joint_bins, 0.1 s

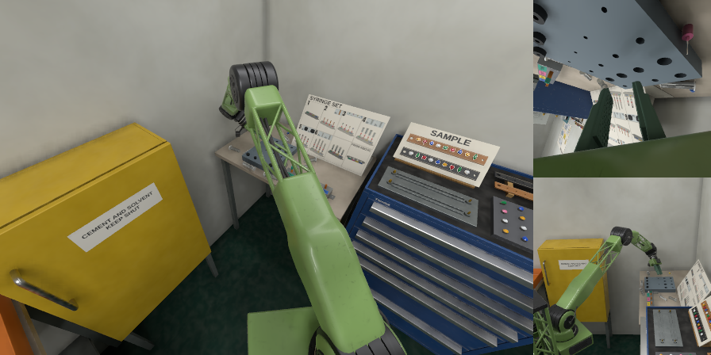R joints -16 60 68 -39 82 106, 993 108 87, -18 -69 -70, 93 12 -36, 29. Torso joints 616. Base. Head -5 44. Camera 22 187 741, 72 -6 -69, -9 -100 0

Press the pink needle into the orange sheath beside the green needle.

130 130 119 139 129 143 72 128 128 128 128 128 128
